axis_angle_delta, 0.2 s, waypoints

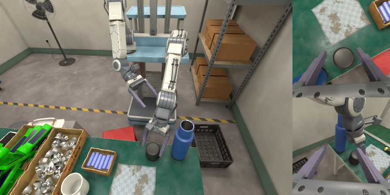R 805 44 981, 60 69 -40, 75 -66 0, 80. L 975 68 847, 40 -18 -90, -42 -91 0, 80. Camera 1254 91 1451, -70 -11 -70, -12 99 -3

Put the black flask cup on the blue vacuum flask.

right position: 0.0 0.0 0.0
left position: -0.8 -0.2 -3.1; rotation: 0.02 -0.11 -0.99 0.5
